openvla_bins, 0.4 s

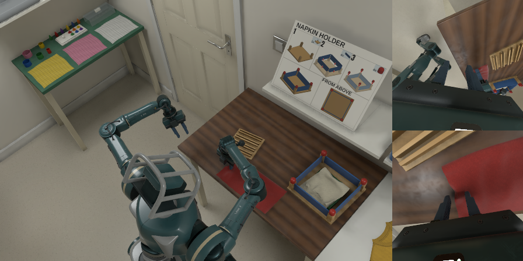R 166 178 1860, 9 57 81, 70 55 -46, 34. L -72 15 1880, 42 75 51, 90 -40 -17, 40. Base. Camera 2369, -14 -61 -78

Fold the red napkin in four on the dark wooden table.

122 117 123 128 128 128 78 128 128 128 128 128 128 92 128 128 128
